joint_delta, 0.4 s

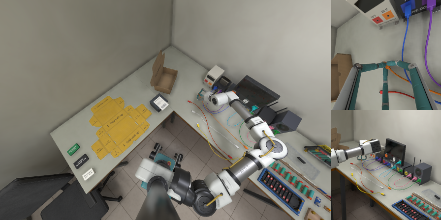R joints 112 38 -117 84 -80 35 6, 755 -53 42, 47 39 -79, -64 -47 -61, 5, tips 0 -5 197, 9 4 199, -10 4 198. Torso joints 232. Base. Camera 164 16 929, 34 16 -93, 42 -91 -1

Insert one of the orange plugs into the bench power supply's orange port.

R572390422484354548876495t500503499i488498496m512497496 B500500500
